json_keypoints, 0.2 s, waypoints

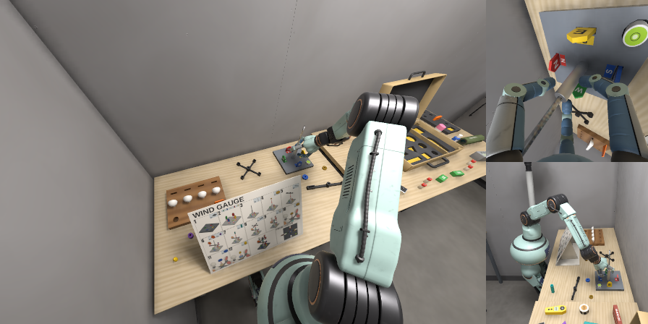R 567 -276 93, 49 31 -81, -81 52 -29, 42, tips 0 -29 146, 27 14 147, -24 14 146. Base. Camera 43 189 771, 60 -17 -78, -27 -96 0
{"arm": {"points": [508.2, -313.0, 190.9, 592.0, -291.6, 102.1, 541.8, -259.5, 84.3], "thumb": [0.0, -29.1, 146.2], "index": [27.5, 14.1, 146.7], "middle": [-23.7, 13.7, 145.9]}, "base": [0.0, 0.0, 0.000]}

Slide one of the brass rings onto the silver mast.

{"arm": {"points": [509.9, -313.2, 191.6, 592.4, -290.9, 102.1, 543.3, -259.9, 85.0], "thumb": [0.0, -28.9, 146.3], "index": [24.7, 13.2, 147.0], "middle": [-24.6, 14.0, 146.4]}, "base": [-0.4, 0.0, 0.000]}
